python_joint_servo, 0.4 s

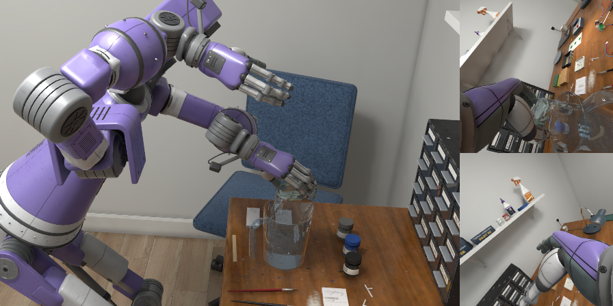R joints 39 128 51 132 -94 80 -21, 433 -194 533, 83 39 -39, 40 -91 -4, 96, tips 15 -12 123, 21 106 124, 4 106 125, -13 107 122. L joints 97 18 -70 127 10 -96 30, 511 -51 196, 60 19 -78, -65 68 -33, 56, tips 18 -11 125, 21 -80 125, 4 -83 126, -13 -80 122. Torso joints 325. Camera 391 -1282 935, -3 88 -46, 100 5 4
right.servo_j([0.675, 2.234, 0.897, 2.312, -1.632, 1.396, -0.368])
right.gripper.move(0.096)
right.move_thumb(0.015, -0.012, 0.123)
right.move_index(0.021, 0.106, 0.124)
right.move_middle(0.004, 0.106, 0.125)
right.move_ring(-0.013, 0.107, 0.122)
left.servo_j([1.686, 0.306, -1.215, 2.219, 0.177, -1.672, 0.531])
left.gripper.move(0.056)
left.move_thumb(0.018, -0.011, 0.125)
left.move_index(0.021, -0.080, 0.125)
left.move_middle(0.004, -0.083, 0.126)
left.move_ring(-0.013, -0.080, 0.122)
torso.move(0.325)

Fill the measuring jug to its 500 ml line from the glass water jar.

right.servo_j([0.676, 2.234, 0.898, 2.310, -1.631, 1.397, -0.370])
left.servo_j([1.712, 0.302, -1.307, 2.221, 0.075, -1.686, 0.516])
left.gripper.move(0.041)
left.move_thumb(0.019, -0.053, 0.112)
left.move_index(0.020, -0.055, 0.120)
left.move_middle(0.005, -0.067, 0.122)
left.move_ring(-0.012, -0.076, 0.121)
torso.move(0.324)
